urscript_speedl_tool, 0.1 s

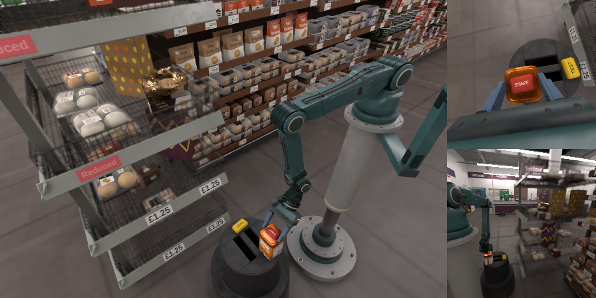R 145 829 490, -45 82 -35, -61 0 79, 67. Camera 1363, -4 64 77, 100 6 0

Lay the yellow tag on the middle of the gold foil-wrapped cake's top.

speedl(in_tool([0.024, 0.010, -0.081, 0.00, 0.00, 0.00]), a=5)
rq_move(100)
